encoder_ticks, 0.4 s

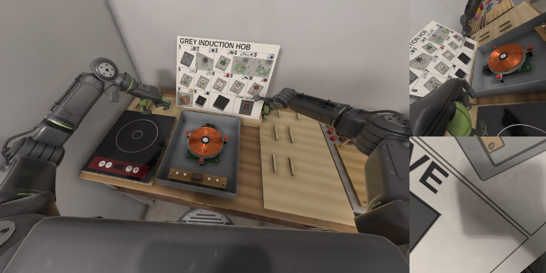R joints 78 40 -100 68 56 -43 55, 650 -292 4, 0 -1 -100, 99 -13 0, 20, tips 17 23 107, 17 71 107, 6 44 74, -10 40 66, -22 39 59. L joints 54 48 -40 91 90 -81 -40, 508 224 136, 1 -1 -100, -33 94 -1, 30, tips 16 -16 107, 16 -78 108, 6 -43 74, -10 -40 66, -21 -39 60. Torso joints 447. Base. Head 3 55. Camera 96 4 555, 57 3 -82, 5 -100 0
2939,2502,908,2816,2689,1554,2669,20,17,23,107,17,71,107,6,44,74,-10,40,66,-22,39,59,2665,2594,1589,3087,3071,1128,1592,30,16,-16,107,16,-78,108,6,-43,74,-10,-40,66,-21,-39,60,447,0,0,2048,2080,2672

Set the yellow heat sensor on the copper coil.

2939,2502,908,2816,2690,1554,2668,11,17,28,107,18,63,108,6,44,74,-10,40,66,-21,39,59,2665,2594,1589,3087,3071,1128,1592,30,16,-16,107,15,-78,108,6,-44,73,-10,-40,66,-21,-39,60,447,0,0,2048,2080,2672
